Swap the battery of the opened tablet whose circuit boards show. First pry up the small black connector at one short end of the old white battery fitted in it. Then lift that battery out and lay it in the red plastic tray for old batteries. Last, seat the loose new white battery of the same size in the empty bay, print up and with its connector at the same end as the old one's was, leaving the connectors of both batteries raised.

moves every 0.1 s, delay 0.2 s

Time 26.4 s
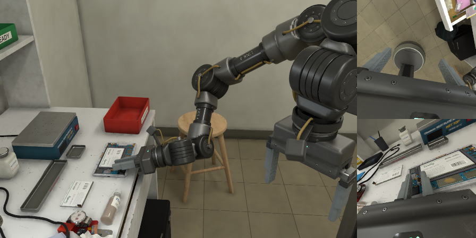C529 R448659461403524503507515599020e526612514 L550599357500600500435500576110e611504346

hold
R500500500500500500500
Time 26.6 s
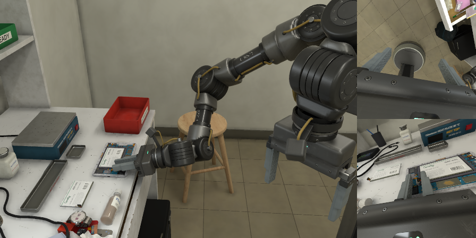C529 R448659461403524506507503600020e526612512 L550599357500600500435500576110e611504346

hold
hold
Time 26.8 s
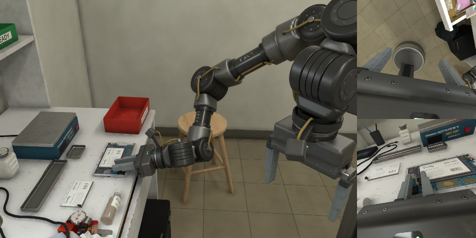C529 R448660461403524507508501600020e525612511 L550599357500600500435500576110e611504346

R501500501508500499500
R501500503515499499500
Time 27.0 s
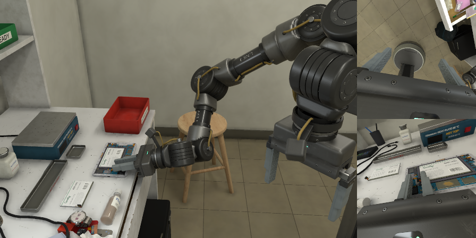C529 R448660461403524507508502600020e525612511 L550599357500600500435500576110e611504346

R501500503516499499500
R500499503514500499500
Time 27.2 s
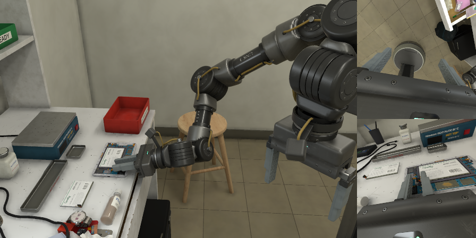C529 R448660461403524508507495600020e525612511 L550599357500600500435500576110e611504346

R500498502511500499500
R500497503508500500500
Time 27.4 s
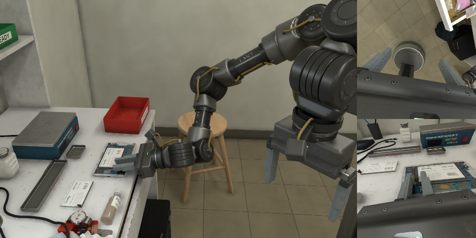C529 R448660462403524510506484598020e525612510 L550599357500600500435500576110e611504346

R501498503
R500498504
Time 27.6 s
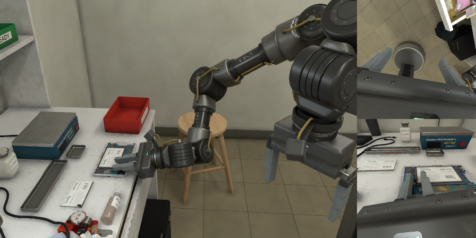C529 R448659462404524512506476597020e524612509 L550599357500600500435500576110e611504346

R499498504
R498498503
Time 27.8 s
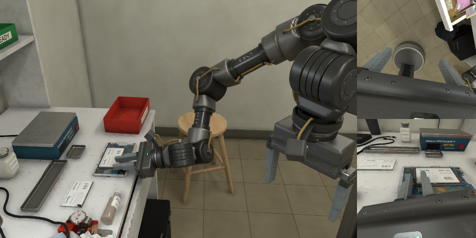C529 R448659463404523513506474596020e524612509 L550599357500600500435500576110e611504346

R497500500500501499500
R495502498500501498489
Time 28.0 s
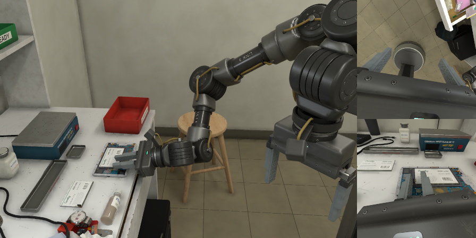C529 R448658464404523513506474596020e524611510 L550599357500600500435500576110e611504346

R495504496500501496500
R496504496500501496500
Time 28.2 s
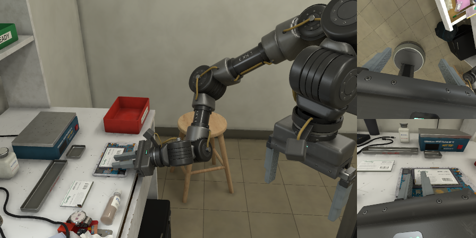C529 R447658464404524513507474596020e524611510 L550599357500600500435500576110e611504346

R498503497
R500503499500500499500
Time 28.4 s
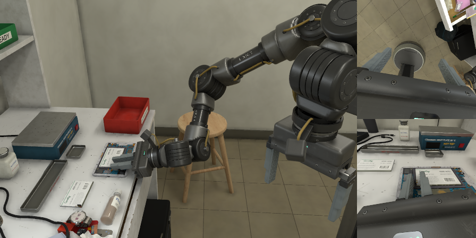C529 R446659463405527514507474596009e524611510 L550599357500600500435500576110e611504346

hold
hold
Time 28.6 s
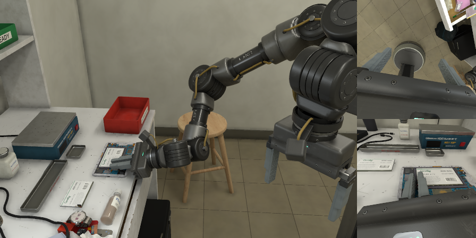C529 R446660463405528515507474596008e523611509 L550599357500600500435500576110e611504346

hold
R500501499500500499492
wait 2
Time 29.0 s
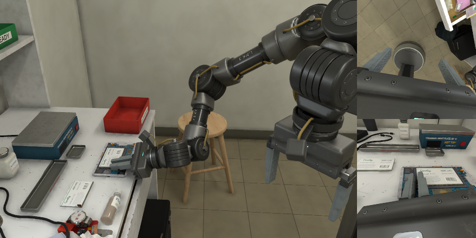C529 R446660463405528514507474596008e524611510 L550599357500600500435500576110e611504346

hold
hold
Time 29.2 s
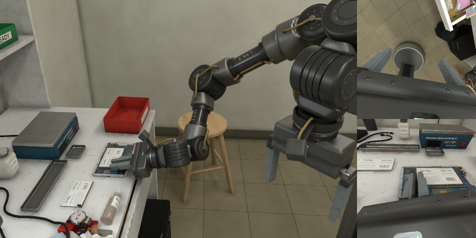C529 R446660463405528514507474596003e523611510 L550599357500600500435500576110e611504346

hold
R501501499506500499500
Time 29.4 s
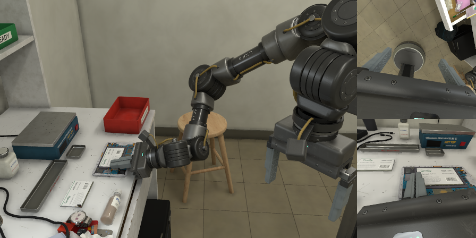C529 R445660463405528515507474596001e523611510 L550599357500600500435500576110e611504346

R500500498513500499500
R500500498517500499500
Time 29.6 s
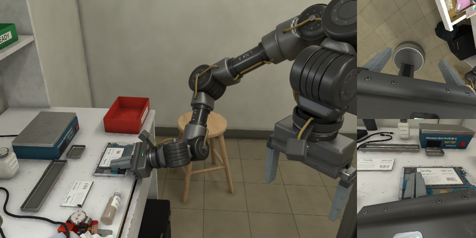C529 R445660463405528515507474596001e523611510 L550599357500600500435500576110e611504346

R500499498517500499500e493497484
R500499498516500498500
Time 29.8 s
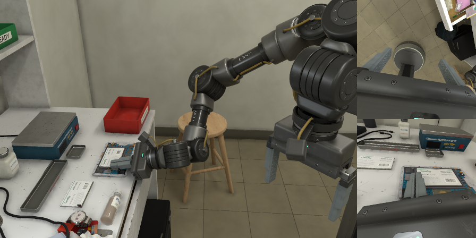C529 R446660462405527517507466594001e523611507 L550599357500600500435500576110e611504346

R500499498513500498500e492495487
R500498499502500500500
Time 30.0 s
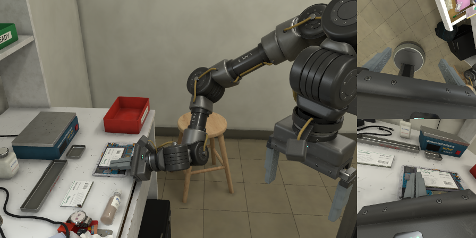C529 R446660462405526520507455589001e521611504 L550599357500600500435500576110e611504346

R500497501491500501500e498493509
R501496501485499501500
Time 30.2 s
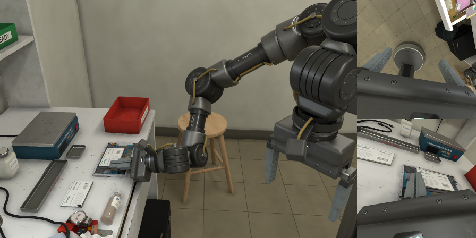C529 R445660462406525523506446584001e520610501 L550599357500600500435500576110e611504346

R500495501483500501500
R500497497484500501500
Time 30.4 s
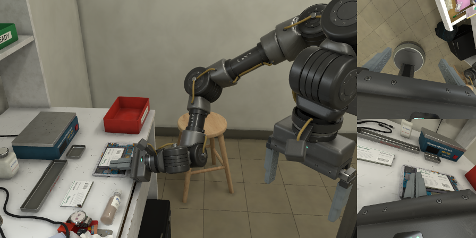C529 R445659461406525521506450586001e519609502 L550599357500600500435500576110e611504346

R500499495487500501500
R500500491
